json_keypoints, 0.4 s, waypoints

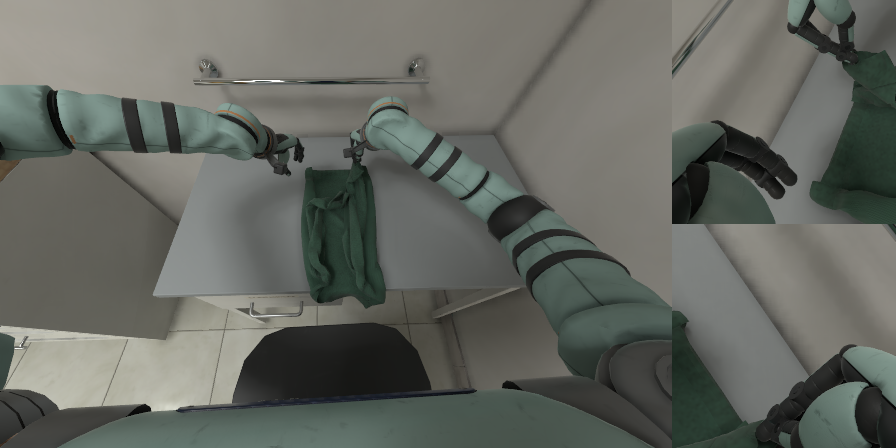R 602 -87 289, 1 1 -100, 97 23 2, 0, tips 11 43 102, 17 36 103, 2 42 107. L 562 80 314, 8 -5 -100, -86 50 -9, 36, tips 13 -15 104, 18 -64 105, 4 -64 105. Base. Head -3 52. Camera 139 -4 732, 50 -3 -86, -5 -100 1
{"right": {"points": [600.0, -88.0, 409.3, 592.0, -89.4, 289.2, 611.4, -84.9, 289.5], "thumb": [11.0, 42.7, 101.6], "index": [17.4, 36.5, 103.4], "middle": [1.9, 41.8, 107.4]}, "left": {"points": [553.3, 86.1, 433.1, 538.3, 94.4, 311.1, 586.5, 66.4, 316.1], "thumb": [12.9, -15.1, 104.3], "index": [17.9, -63.6, 105.0], "middle": [3.7, -63.6, 105.0]}, "base": [0.0, 0.0, 0.000], "head": [-0.052, 0.900]}

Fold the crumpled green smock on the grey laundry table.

{"right": {"points": [629.8, -84.4, 387.8, 613.8, -87.2, 268.5, 633.4, -83.3, 267.5], "thumb": [16.1, 61.8, 89.9], "index": [15.6, 22.5, 95.3], "middle": [4.7, 28.4, 99.7]}, "left": {"points": [553.2, 86.0, 433.1, 538.3, 94.2, 311.1, 586.4, 66.3, 316.1], "thumb": [12.8, -15.2, 104.3], "index": [18.0, -63.6, 105.0], "middle": [3.7, -63.2, 105.0]}}
